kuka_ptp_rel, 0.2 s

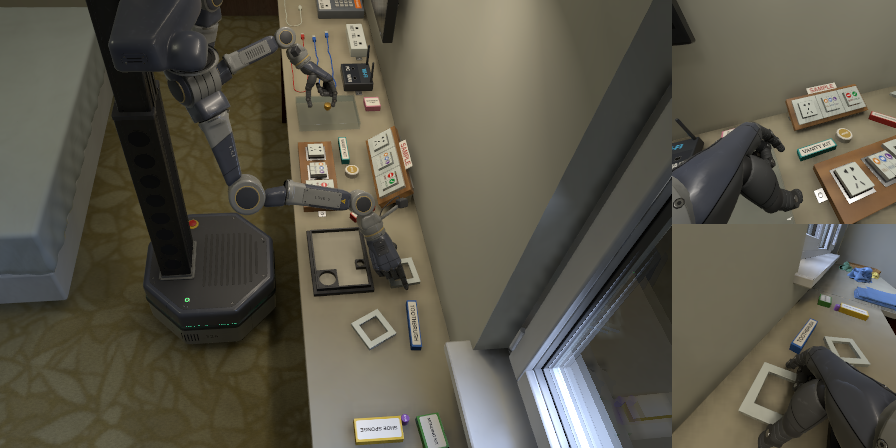R joints 49 40 -62 54 -6 -54 108, 602 -461 20, 43 5 -90, 12 -99 0, 69, tips 16 -12 123, 15 101 125, 6 43 74, -9 40 66, -21 39 60. L joints 59 -6 -41 110 34 -77 -7, 430 150 125, 0 -53 -85, -100 0 0, 40, tips 15 -9 125, 15 -84 125, 6 -44 74, -10 -40 66, -21 -39 60. Torso joints 627. Base. Camera 255 -1356 1327, 11 63 -77, 99 -10 6

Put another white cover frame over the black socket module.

R: PTP_REL {A1 -1.07, A2 0.29, A3 0.24, A4 -1.54, A5 -0.14, A6 0.73, A7 0.73}
R: GRIP(69.8)
